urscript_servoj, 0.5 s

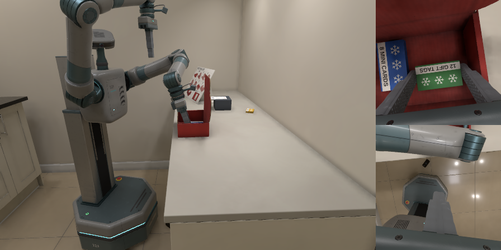R joints 152 26 -102 97 -35 100 70, 400 -101 1239, 2 0 -100, 1 -100 0, 0. L joints 111 -6 -106 86 -85 80 106, 598 -142 882, 30 9 -95, 27 -96 -1, 89. Torso joints 548. Base. Camera 829 -1157 1274, -22 92 -34, 97 22 -2
servoj([2.6482, 0.4593, -1.7750, 1.7007, -0.6072, 1.7485, 1.2141]) # right
rq_move(255) # right
servoj([1.9365, -0.1079, -1.8419, 1.5062, -1.4882, 1.3880, 1.8549]) # left
rq_move(78) # left
set_torso([0.548])
set_base([0.000, 0.000, 0.0000])

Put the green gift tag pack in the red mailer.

servoj([1.9449, -0.1058, -1.8346, 1.5034, -1.4798, 1.3958, 1.8473]) # left
rq_move(54) # left
set_base([0.000, 0.000, 0.0003])
